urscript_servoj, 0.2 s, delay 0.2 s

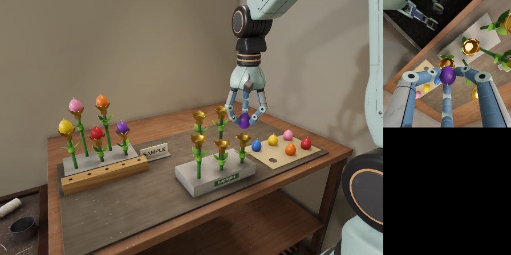R joints 30 -3 117 5 57 -30, 306 -179 193, -1 -1 -100, 100 -5 -1, 29, tips 0 -22 146, 20 12 146, -19 11 146. Torso joints 239. Base. Camera 31 407 452, 57 -71 -41, -79 -62 -2
servoj([0.5315, -0.0475, 2.0506, 0.0870, 0.9991, -0.5256])
rq_move(204)
set_thumb([0.000, -0.022, 0.146])
set_index([0.020, 0.012, 0.146])
set_middle([-0.019, 0.011, 0.146])
set_torso([0.239])
set_base([0.000, 0.000, 0.0000])

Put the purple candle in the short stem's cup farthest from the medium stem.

servoj([0.5348, -0.0421, 2.0592, 0.0932, 0.9866, -0.5328])
rq_move(230)
set_thumb([0.000, -0.015, 0.144])
set_index([0.011, 0.006, 0.143])
set_middle([-0.010, 0.006, 0.141])
